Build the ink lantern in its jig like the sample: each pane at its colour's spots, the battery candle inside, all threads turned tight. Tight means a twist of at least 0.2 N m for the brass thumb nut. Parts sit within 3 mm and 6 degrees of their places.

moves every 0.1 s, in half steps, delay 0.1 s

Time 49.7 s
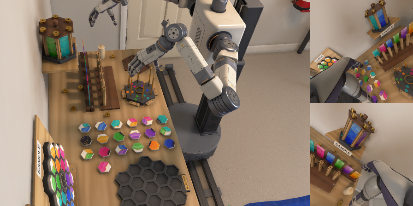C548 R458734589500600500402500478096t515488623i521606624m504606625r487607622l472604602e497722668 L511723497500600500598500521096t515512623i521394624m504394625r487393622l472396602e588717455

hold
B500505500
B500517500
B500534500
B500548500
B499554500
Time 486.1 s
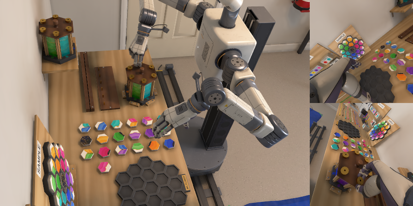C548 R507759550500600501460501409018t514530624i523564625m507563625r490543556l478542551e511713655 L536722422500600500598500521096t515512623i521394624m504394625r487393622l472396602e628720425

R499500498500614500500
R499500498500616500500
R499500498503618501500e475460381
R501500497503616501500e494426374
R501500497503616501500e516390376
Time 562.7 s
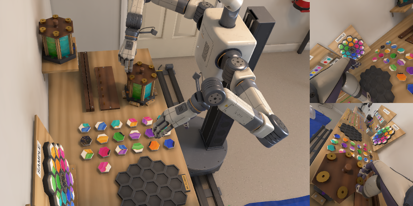C548 R495759540500600500482500402019t515530624i524564625m506565625r490540565l479539559e507715645 L536722422500600500598500521096t515512623i521394624m504394625r487393622l472396602e628720425

Rt502519494i498493497m500494496r500500497l500500498
Rt503527490i498490496m499491495
Rt502521493i499493498m500493497
Rt502521493i499491497m500492497r500500497l501500498
R499500498500504500500t502522492i498490497m500491496l501501498
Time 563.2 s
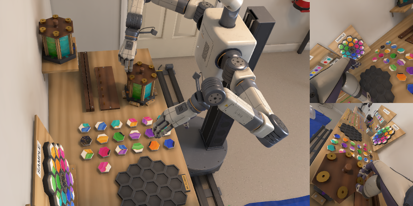C548 R495759540500600500482500402017t516531623i524563625m506564624r490541563l479540557e507715645 L536722423500600500598500521096t515512623i521394624m504394625r487393622l472396602e628720425

R499500498500522500500t502524491m499490496r500500497l501501498e503480501
R499500498500542500500t503527489i498488496m499489495r500500497l500500498
R499498498500552500500l500500498
R499500498500550500500t505528488i498486495m500488495r500501497l500500498
R497500499500544500500t507528489m500487495l500501498
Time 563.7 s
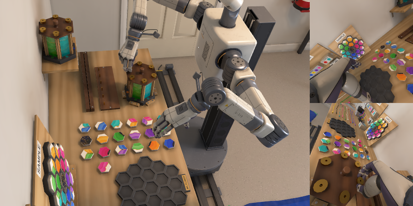C548 R496759540500600500460500408016t512532623i524562625m505563624r490541559l479540554e507711645 L537722422500600500598500521096t515512623i521394624m504394625r487393622l472396602e628720425

R496498500501540502500
R496500500501536502500t511528489i497488496r499501498l500501498
R496500500501530502500
R496500501500520500500t514529489
hold
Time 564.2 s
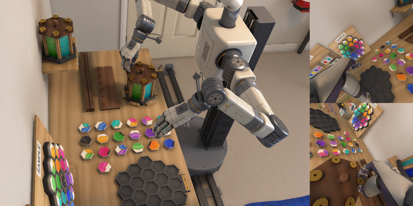C548 R496759539500600500434500425015t509532623i524561625m506563624r490542556l478542551e507708641 L537722422500600500598500521096t515512623i521394624m504394625r487393622l472396602e628720425

hold
R499500498t515529488i497486495r500501500
hold
Rt508515496i498493498m500494498
Rt499500500i500499500m500500501r500499500
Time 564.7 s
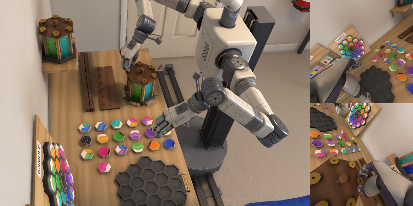C548 R495759540500600500431500427015t510532623i524562625m506563624r490542556l478542551e507708641 L536722422500600500598500521096t515512623i521394624m504394625r487393622l472396602e628720425

Rt499498500i500502500m500502500
Rt500496500i500504500m500504500
Rt503493500i500507500m500507500r500499502l500499501
Rt505493500r500498503l501497503
Rt505495500i499504500m500503500r500499506l501498505
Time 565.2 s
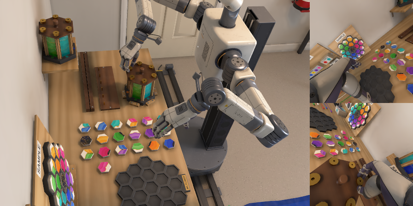C548 R495759539500600500431500428024t509527624i524566625m506567625r490541556l478541551e507708641 L536722422500600500598500521096t515512623i521394624m504394625r487393622l472396602e628720425

Rt504499500
Rt502501501r500500503
Rr500500502l500500502
R500492500r500500502
R500478500r500500504l500500503
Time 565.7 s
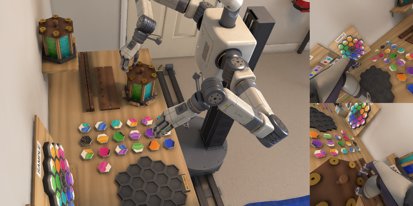C548 R495759539500600500431500428031t514524624i524570625m506570625r490540563l479539557e506708641 L536722422500600500598500521096t515512623i521394624m504394625r487393622l472396602e628720425

R504466505500490500500t500498500i500502501m500502501r500500503e508478510
R513466512500470500500i500502500m500502500
R524476523500444500500
R533486536500420500500
R538496543500408500500
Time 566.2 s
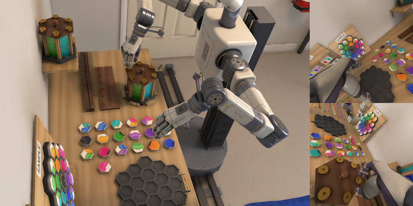C548 R499752542500600500452500412035t514522625i524571625m506572625r490540566l479539559e508706645 L537723422500600500598500521096t515512623i521394624m504394625r487393622l472396602e628720425

R542504542499410498500t501500500
R536514531499426498500
R524524517500450500500
R511530506500474500500
R503532501
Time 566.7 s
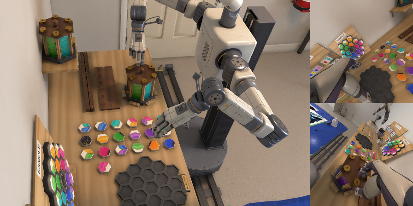C548 R507755550499600500510500401035t515522625i524572625m506572625r490540566l479539559e510716654 L536722422500600500598500521096t515512623i521394624m504394625r487393622l472396602e628720425

R501524502
hold
R500504500
hold
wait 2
Rt500503499m500499500
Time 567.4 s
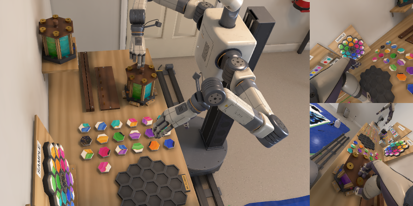C548 R507759550500600500512500401035t515522625i524572625m506572625r490540566l479539559e510718654 L536723422500600500598500521096t515512623i521394624m504394625r487393622l472396602e628720425

R499500498t501512498i500496500m500496499r500500498l500500499
Rt500511500i500490500m500490500r500501500l501500500
Rt500510500i500489500m500489500r500500501
Rt499496500i500490500m500490501r500500501l500500501
Rt500508497i499499499m500500499r500500499l500500499
Rt502520493i498494497m500496496r500500497l500500498
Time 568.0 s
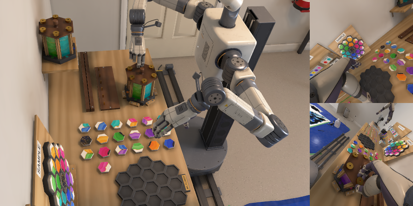C548 R507759550500600500512500401020t515528625i524563626m506563626r490540566l479539559e510718654 L536722422500600500598500521096t515512623i521394624m504394625r487393622l472396602e628720425

Rt504532487i498491495m499493494
Rt504530489r500500497l501500497
Ri499487495m499490496r500500497
Rl501501498
R500498496500502500500r500500497l500500498
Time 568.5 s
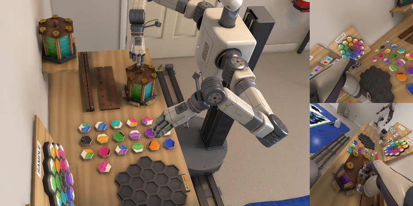C548 R507759550500600500512500401015t514533623i523563624m505562623r490540562l479539556e510719654 L536722423500600500598500521096t515512623i521394624m504394625r487393622l472396602e628720425

R501498497500522500500t505527489i498487496l500500498e504482505
R501498497500542500500
R503498497500552500500t505527489i497487496m500491497r500501497l500501498
R503498497500548500500
R501498497498542501500t509528489m500489496l500501498
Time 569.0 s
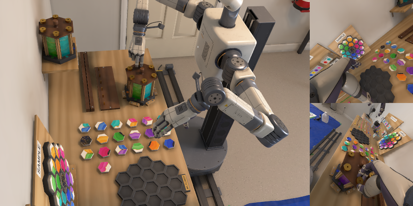C548 R506759550500600501490501401013t511533623i525561624m505561623r490540559l479540553e511715656 L536722422500600500598500521096t515512623i521394624m504394625r487393622l472396602e628720425

R501498497498538501500
R501498497500534500500t514528489i497486495r499501499l500501499e500480494
R501498497500530500500
R499498498500520500500t517529488
Rt518529488i497485494r500502499
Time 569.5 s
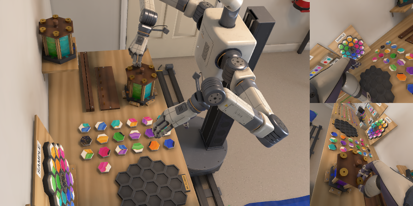C548 R507759550500600500460500408013t507533623i524562625m505561624r490542556l478541551e512711655 L536722422500600500598500521096t515512623i521394624m504394625r487393622l472396602e628720425

hold
Rt520529488
hold
Rt511515496i497492498m500495498
Rt499500500i499500500m500501500
Rt500498500i500502500m500502500
Rt500496500i500504500m500504500
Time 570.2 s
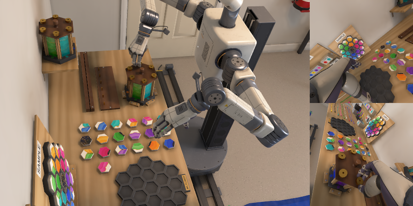C548 R507759550500600500457500410015t505532623i525562625m505561624r490543556l478542551e512711655 L536722422500600500598500521096t515512623i521394624m504394625r487393622l472396602e628720425

Rt504492500i500508500m500508500r500498502l500499502
Rt508492501i499508500m501508501r500499504l500499504
R502500499t509494501i499504500m501505501r500497505l500499503
Rt506498501r500499506l501499505
Ri499499500r500500504
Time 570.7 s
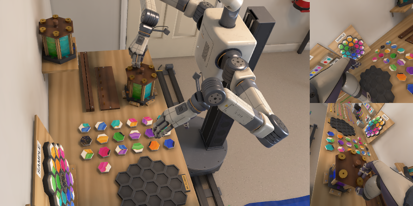C548 R507759550500600500457500410032t513523624i525571625m506570625r490541560l478540555e511711655 L537722422500600500598500521096t515512623i521394624m504394625r487393622l472396602e628720425

Rt501501500r500501503l501499504
R500492500r500500502l500500502
R500476500
R495462504500504500500t500488500i500513500m500513500r500499501l500500501
R490454513500510500500t500481500i500519500m500520500r500499501
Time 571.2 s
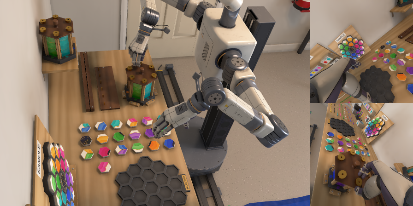C548 R507756550500600500456500410032t515523624i524570625m506570625r490541565l478540559e512710655 L536722422500600500598500521096t515512623i521394624m504394625r487393622l472396602e628720425

R479448528500520500500
R465442548500530500500i500509500m500509500r500500501
R455438560502536499500
R454442563502534499500e531472537
R459450554500528500500
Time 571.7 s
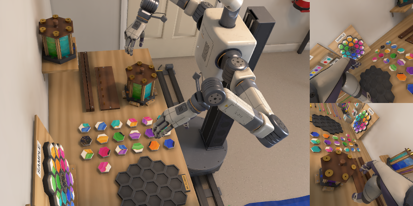C548 R499742560500600500438500422069t515505624i524589625m506589625r490540566l479539560e516704661 L536722422500600500598500521096t515512623i521394624m504394625r487393622l472396602e628720425

R466460545500522500500
R474470533500516500500
R483478522
R490488513501504502500
R496496506
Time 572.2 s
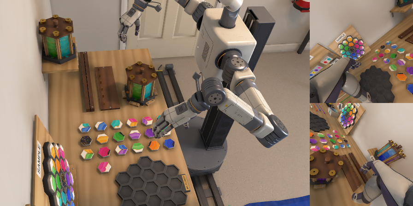C548 R492734569500600500427500431070t515504624i524589625m506589625r490540566l479539560e521701667 L536722422500600500598500521096t515512623i521394624m504394625r487393622l472396602e628720425

hold
hold
hold
hold
hold
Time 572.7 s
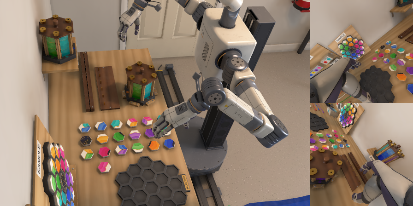C548 R492734569500600500427500432070t515504624i524589625m506589625r490540566l479539560e521701667 L536722422500600500598500521096t515512623i521394624m504394625r487393622l472396602e628720425

hold
hold
hold
hold
hold
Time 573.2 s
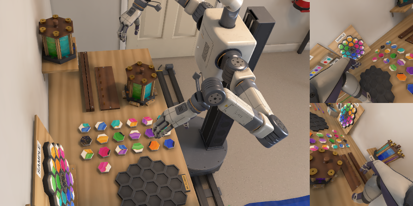C548 R492734569500600500427500432070t515504624i524589625m506589625r490540566l479539560e521701667 L536722422500600500598500521096t515512623i521394624m504394625r487393622l472396602e628720425

done
